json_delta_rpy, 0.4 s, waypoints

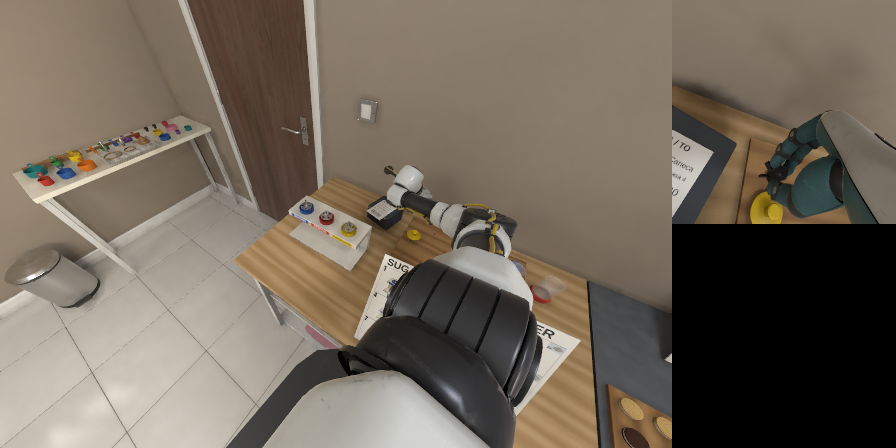R 252 -775 134, 0 0 -100, -20 -98 0, 11, tips 15 34 124, 24 59 125, 6 60 125, -10 41 56, -22 41 51. Base. Head -49 47. Camera 42 -68 757, 45 -51 -73, -75 -66 0

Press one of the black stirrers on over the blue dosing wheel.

{"arm": {"position": {"x": 76.8, "y": 50.9, "z": 52.6}, "rotation": {"roll": 0.3, "pitch": 0.4, "yaw": 8.2}, "grip": 0.00, "thumb": {"thumb_x": 1.1, "thumb_y": 12.8, "thumb_z": -3.9}, "index": {"index_x": -0.7, "index_y": -5.2, "index_z": -1.6}, "middle": {"middle_x": -0.6, "middle_y": -5.8, "middle_z": -2.4}, "ring": {"ring_x": 0.0, "ring_y": 1.9, "ring_z": -0.9}, "little": {"little_x": 0.3, "little_y": 0.0, "little_z": -0.1}}, "base": {"forward": -0.1, "left": 0.1, "turn_left": 0.0}}
